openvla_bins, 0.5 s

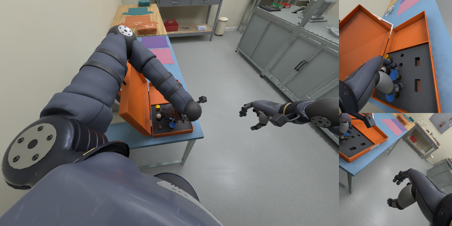R 335 32 480, -1 58 82, -22 -79 56, 52, tips 15 13 124, 24 81 125, 6 80 126, -10 40 66, -22 39 59. L 9 29 601, -5 56 82, 65 64 -40, 38, tips 15 -20 124, 24 -74 126, 6 -73 125, -10 -41 66, -21 -39 59. Base. Head 32 54. Camera 552, 0 -58 -81

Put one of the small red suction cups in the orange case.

128 128 128 128 128 128 139 128 128 128 128 128 128 128 128 128 128 128 128 128 128 128 128 115 110 128 128 128 101 128 128 128 128 128 128 128 128 128 128 128 128 128 128 128 128 128 128 128 128
